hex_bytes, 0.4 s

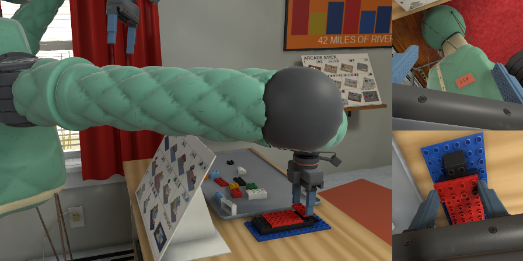R 296 477 912, 0 100 1, 27 1 -96, 56. L -205 25 993, -9 97 -24, -21 -26 -94, 110. Base. Camera 1336, 0 27 96, 100 2 0

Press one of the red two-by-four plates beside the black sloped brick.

80480780E80080080093A8017F67FF8008008000008008007FD
